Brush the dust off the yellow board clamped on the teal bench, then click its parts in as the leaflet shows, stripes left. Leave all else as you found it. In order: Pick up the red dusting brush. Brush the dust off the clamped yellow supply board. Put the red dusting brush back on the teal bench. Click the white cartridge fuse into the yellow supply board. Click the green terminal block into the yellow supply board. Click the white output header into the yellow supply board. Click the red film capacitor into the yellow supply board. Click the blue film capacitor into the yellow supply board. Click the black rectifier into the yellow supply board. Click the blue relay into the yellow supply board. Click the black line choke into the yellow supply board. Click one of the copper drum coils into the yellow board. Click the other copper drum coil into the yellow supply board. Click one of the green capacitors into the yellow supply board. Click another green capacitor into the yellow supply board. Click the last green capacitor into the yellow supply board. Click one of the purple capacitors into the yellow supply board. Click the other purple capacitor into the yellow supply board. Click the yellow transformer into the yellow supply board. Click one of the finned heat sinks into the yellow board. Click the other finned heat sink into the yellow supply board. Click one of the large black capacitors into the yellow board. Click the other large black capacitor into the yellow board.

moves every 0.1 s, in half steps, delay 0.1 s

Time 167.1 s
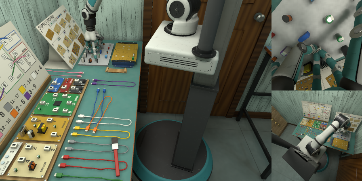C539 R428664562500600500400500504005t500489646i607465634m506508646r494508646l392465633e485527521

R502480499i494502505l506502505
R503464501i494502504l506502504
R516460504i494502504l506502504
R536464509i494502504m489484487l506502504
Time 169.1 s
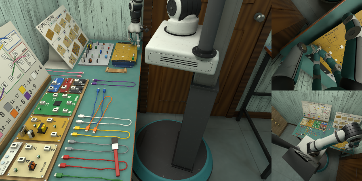C539 R499658582500600500400500506005t500489646i589471645m506508646r494508646l411471645e522507535

hold
hold
R501500497501498502500
R501502497
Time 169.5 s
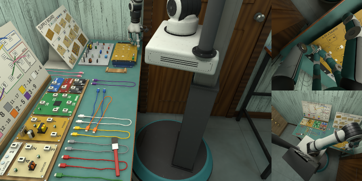C539 R499658582500600500400500506005t500489646i589471645m506508646r494508646l411471645e522508535

R502502499r510482486
R500502500
R502504499
R501504497
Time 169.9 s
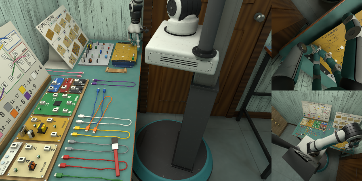C539 R499659582499600500400499506005t500489646i589471645m506508646r494508646l411471645e521508536

hold
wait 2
R502504499
R502510499
R502514499m490484488r511483487
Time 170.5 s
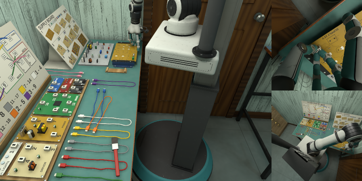C539 R499659582499600500400499506005t500489646i589471645m506508646r494508646l411471645e521509536

R502516499
Rm488484487r512484487
hold
R501508497
R501502497
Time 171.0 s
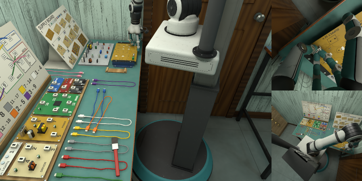C539 R499660582499600500400499506004t500489646i589471645m506508646r494508646l411471645e521509536

R501500497
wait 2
Rt500511493m494491494r506491494
Rt500499500m500499500r500499500
Rm500501500r500501500
Rm500501500r500501500
Rt500500499m500501499r500501499
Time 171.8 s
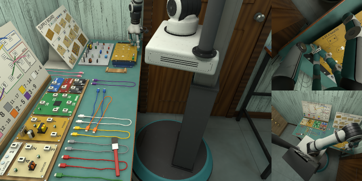C539 R499660582499600500400499506009t500487646i589471645m507510646r493509646l411471645e521509536

Ri502499499m501501500r499501500l498499499
Rt500497500m502502500r498503500
Rt500497500m502502500
Rr499502500
Rt500498500m501502500
R502490499
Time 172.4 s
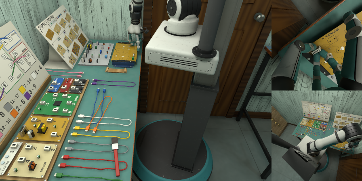C539 R499660582499600500400499506013t500485645i591470644m508511646r492511646l409470644e521509536

R499474498r499502501
R484458496t500500501i508498496m501501501l492498496
R458450493i515495491l487496492
R428460492502498499500i515495490l487496492
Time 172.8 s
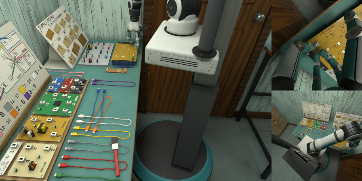C539 R495652581499600500400499506016t500483646i598468640m509513646r491512646l403468641e521504532

R398480489i513496491l488496491
R381494485i508497493l491497493
R377498486i505498496l493498494
R384502486l495498496
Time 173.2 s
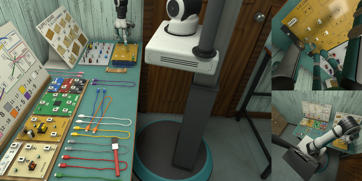C539 R470650579500600501400500505016t500484646i610464632m509513647r491513646l390464632e509508528

R396508486498498501500i504499496
R421516489i502500498r499501500
R455526495
R483524499i503499497
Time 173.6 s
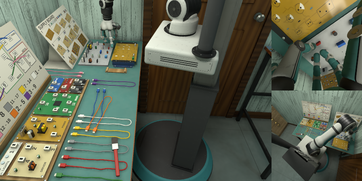C539 R453654577501600500400501504017t500484646i610464632m509513647r490513646l387463629e500515527

R497512499
hold
Ri502499498
hold
hold
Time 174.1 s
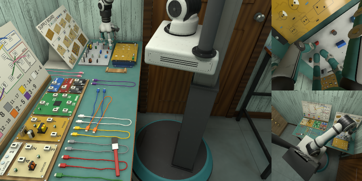C539 R452655577500600500400500504017t500484646i613463629m509513647r490514646l387463629e499517527

R503514501
R503530501
R502538499
R502534499
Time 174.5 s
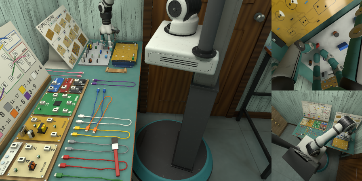C539 R452661577500600500400500504017t500484646i613463629m509513647r490514646l387463629e498520529

R502520499
hold
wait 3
Rt500503500m498497500r502498500
Rt500505500m497496500r503496500
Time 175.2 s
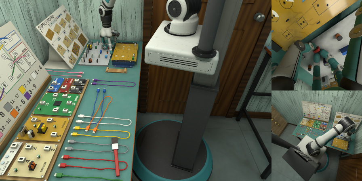C539 R452664577500600500400500504017t500484646i613463629m509513647r490514646l387463629e497522530

Rm497496500
Rt500505500m497495500r503496500
Rt500499500m499499500
Rt500508495i498501502m495493495r505494495l501501501
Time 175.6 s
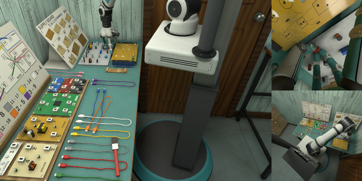C539 R452664577500600500400500504009t500488647i613463629m507510648r492511647l387463629e497522530

Rt500517488i496502504m490487489r509488490l504502504
Rt500523483i493502506m487483485r512484486l506502505
R502488499t500522485i493502506m488484487r511485488l506502505
R502472499i494502505m489484487l506502505
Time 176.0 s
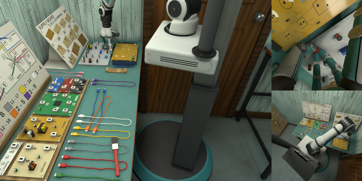C539 R452664577500600500400500504005t500489645i608465634m506508646r494508645l392465634e497522530

R505460492i494502505r510486489l506502505
R508460479i494502505l506502505
R516468453
R527480421500502500500
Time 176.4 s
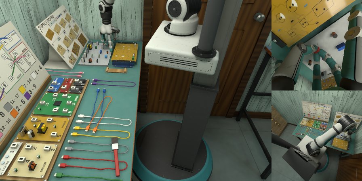C539 R453656574500600500400500504005t500490645i601467639m506508646r494509645l399467639e499514525

R536488397
R540494385
R541500386500502500500
R539504395
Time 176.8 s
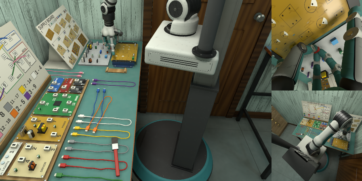C539 R461654551500600501400500505005t500490645i600468640m506508646r494509645l400468640e501503515

R533508415
R521514443
R510514470
R505508490
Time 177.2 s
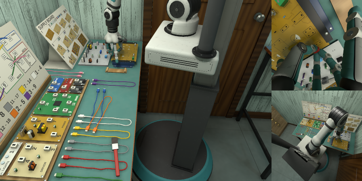C539 R466657535500600501400500506005t500490645i600468640m506508646r494509645l400468640e500501510

hold
hold
hold
hold
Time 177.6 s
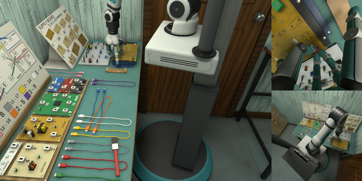C539 R467657535500600500400500506005t500490645i600468640m506508646r494509645l400468640e500501510

R500500500500502500500
R501502502
R501502502m490483487r509485489
R502502499
R502504499
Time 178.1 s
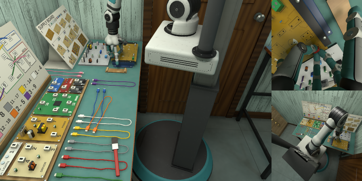C539 R467658535500600500400500507005t500490645i600468640m506508646r494509645l400468640e499502511

R502504499
hold
hold
hold
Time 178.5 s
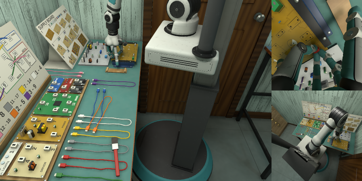C539 R467659535500600500400500507005t500489645i600468640m506508646r494509645l400468640e499502511

R503504501
R503510501
R502512499
R502516499
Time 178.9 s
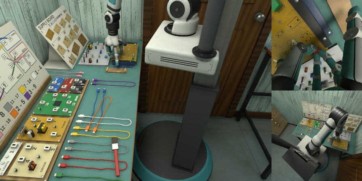C539 R467659535500600500400500507005t500489645i600468640m506508646r494508645l400468640e499503511

hold
R502512499m489484487r511485488
R502506499
R502500499
R502500499
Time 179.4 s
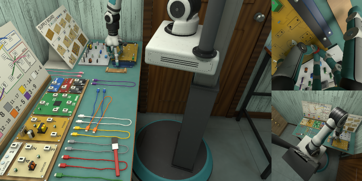C539 R467659535500600500400500507005t500489645i600468640m506508646r494508645l400468640e499503511

hold
hold
R502498499
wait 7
Rt500515490m493488491r507489492
Rt500505498m499496498r501497498
Rt500499500m501500500r499500500
Rm501500500r499500500
Rt500499499m501500499r499500499
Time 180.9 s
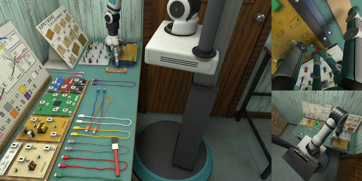C539 R467659535500600500400500507009t500487646i600468640m507510646r493510646l400468640e499503511

Rm501500499r499500499
Rt500498499m502502499r498502499
Rt500498500m502502500r498502500
R503494501t500498500m501502500r499502500
R499478503i505498496m501502501r500501501l495498496
